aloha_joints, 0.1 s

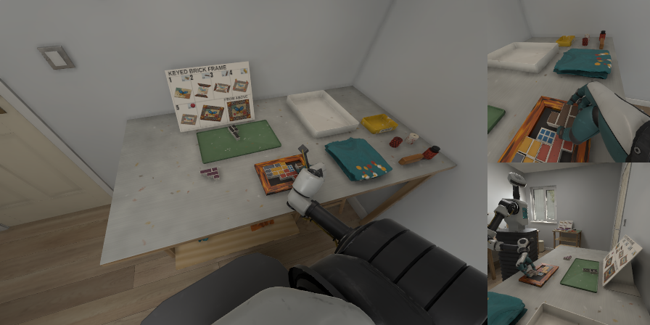R joints -20 36 109 -19 -73 139, 367 -506 50, 64 -14 -76, -22 -98 0, 30, tips 15 15 124, 15 75 125, 6 45 62, -10 43 56, -22 42 51. Torso joints 366. Base. Camera 70 -42 663, 56 -31 -77, -48 -88 1
[-0.351, 0.631, 1.901, -0.336, -1.271, 2.430, 0.32, 0.015, 0.015, 0.124, 0.015, 0.075, 0.125, 0.006, 0.045, 0.062, -0.010, 0.043, 0.056, -0.022, 0.042, 0.051, 0.366, 0.000, 0.000, 0.000]

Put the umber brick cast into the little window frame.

[-0.345, 0.617, 1.885, -0.349, -1.257, 2.427, 0.16, 0.016, 0.036, 0.120, 0.017, 0.055, 0.121, 0.006, 0.045, 0.062, -0.011, 0.043, 0.055, -0.022, 0.042, 0.051, 0.366, 0.000, 0.000, 0.000]
